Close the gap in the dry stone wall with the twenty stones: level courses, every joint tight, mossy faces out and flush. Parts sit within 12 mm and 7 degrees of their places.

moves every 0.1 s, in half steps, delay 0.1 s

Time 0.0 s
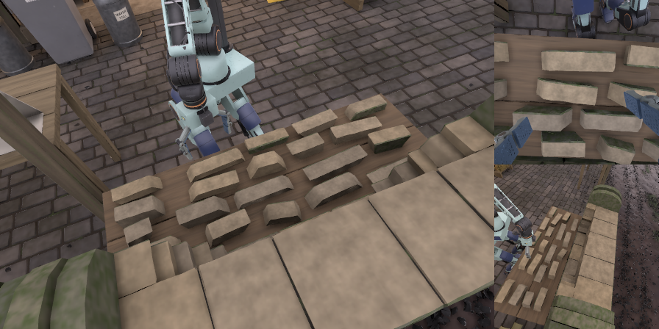C556 R453676393500600501578499562138e446561468

hold
R500496500
R500488500e500488500
R500476500e500474500
R500464500e500464500
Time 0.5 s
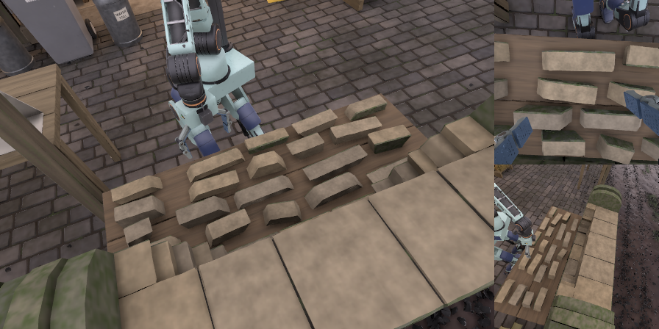C556 R453674393500600501578499562138e446560468

R500456500e500460503
R500450500e501458506
R500454500e500458503
R500458500e500458500
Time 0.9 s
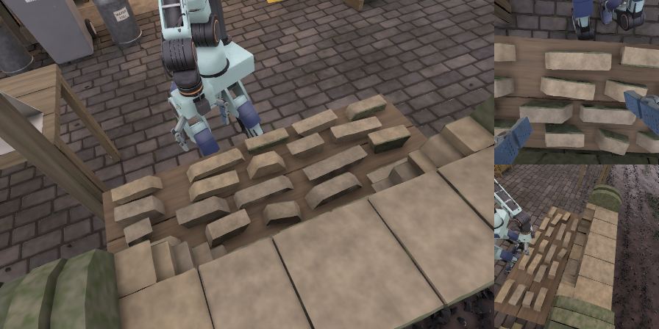C556 R453664393500600501578500562138e446552468

R500462500e500460497
R500460500e500460500
R500460500e500460500
R500460500e500460500
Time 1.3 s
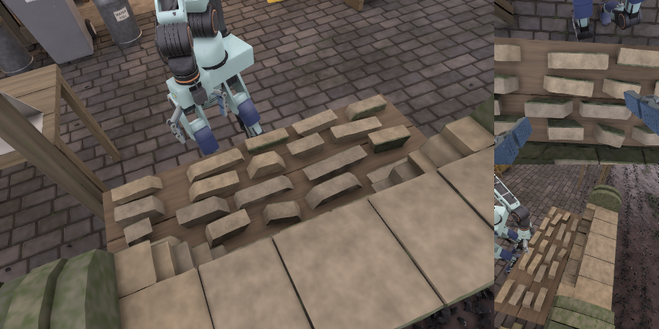C556 R453655393500600501578499562138e446543469

R500460500e500460500
R500460500e500460500
R500460500e500460500
R500462500e500460497
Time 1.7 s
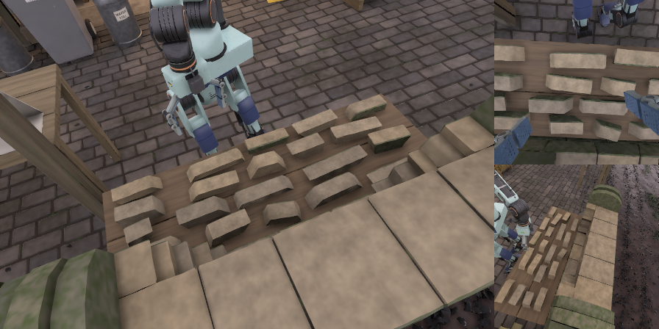C556 R453646393500600501578499562138e446534469

R500462500e500458497
R500460500e498458499
R500460500e500460500
R500464500e500460497
